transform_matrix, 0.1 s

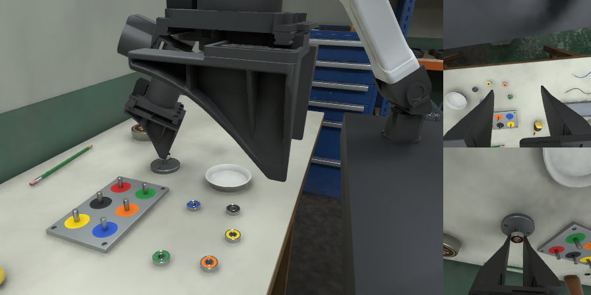R 493 -129 35, 39 12 -91, -29 96 0, 21. L 237 144 205, 2 2 -100, 4 100 2, 75. Camera 217 369 302, 28 -86 -42, -95 -31 1
right matrix: -0.874 -0.294 0.388 0.493 -0.267 0.956 0.124 -0.129 -0.407 0.004 -0.913 0.035; gripper: 0.021
left matrix: -0.999 0.045 0.015 0.237 0.045 0.999 0.016 0.144 -0.014 0.017 -1.000 0.205; gripper: 0.075

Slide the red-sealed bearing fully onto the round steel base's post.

right matrix: -0.873 -0.293 0.389 0.493 -0.266 0.956 0.123 -0.129 -0.408 0.004 -0.913 0.032; gripper: 0.011
left matrix: -0.999 0.044 0.017 0.237 0.045 0.999 0.015 0.144 -0.016 0.016 -1.000 0.205
